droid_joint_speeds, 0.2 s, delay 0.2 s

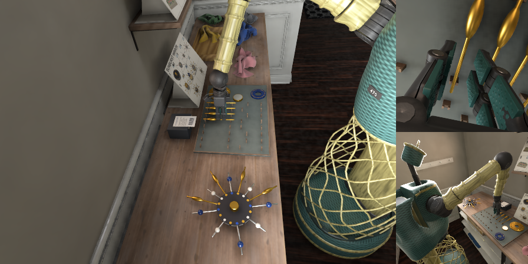R joints 126 33 10 109 -64 -31 60, 671 -364 64, 0 0 -100, -36 -93 0, 27. Torso joints 720. Camera 869 554 966, -4 -68 -73, -97 20 -13

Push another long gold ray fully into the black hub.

[-0.02, -0.01, 0.00, -0.01, -0.01, 0.02, 0.01, 0.76, 0.000]
